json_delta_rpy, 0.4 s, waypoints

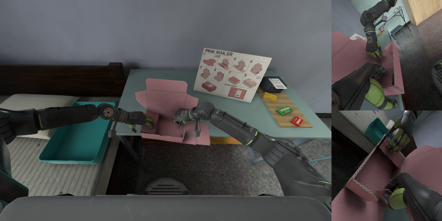R 467 -90 825, 22 -11 -97, 29 95 -4, 0, tips 17 45 122, 21 57 125, 5 55 125, -12 52 122, -28 55 109. L 412 126 851, 3 -12 -99, -21 97 -12, 77, tips 15 -1 124, 21 -92 125, 4 -95 125, -13 -92 122, -28 -94 107. Base. Head 0 53. Camera 97 0 1433, 61 0 -80, 0 -100 0

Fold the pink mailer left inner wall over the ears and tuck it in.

{"right": {"position": {"x": 0.1, "y": 0.4, "z": -0.8}, "rotation": {"roll": -0.1, "pitch": 0.2, "yaw": 0.1}, "thumb": {"thumb_x": -0.4, "thumb_y": 27.5, "thumb_z": -15.3}, "index": {"index_x": -1.9, "index_y": -26.3, "index_z": -14.4}, "middle": {"middle_x": -0.7, "middle_y": -2.7, "middle_z": -1.4}, "ring": {"ring_x": 0.6, "ring_y": -2.9, "ring_z": -1.1}, "little": {"little_x": -0.1, "little_y": 0.0, "little_z": 0.0}}, "left": {"position": {"x": 17.4, "y": -6.0, "z": -1.0}, "rotation": {"roll": 2.1, "pitch": 0.7, "yaw": -9.1}, "grip": 0.18, "thumb": {"thumb_x": 3.3, "thumb_y": -46.0, "thumb_z": -8.3}, "index": {"index_x": -0.9, "index_y": 25.6, "index_z": -1.2}, "middle": {"middle_x": 0.1, "middle_y": 15.9, "middle_z": -0.4}, "ring": {"ring_x": 0.0, "ring_y": 5.0, "ring_z": 0.0}, "little": {"little_x": 0.0, "little_y": 4.0, "little_z": 2.0}}, "base": {"forward": 0.1, "left": 0.0, "turn_left": 0.0}}
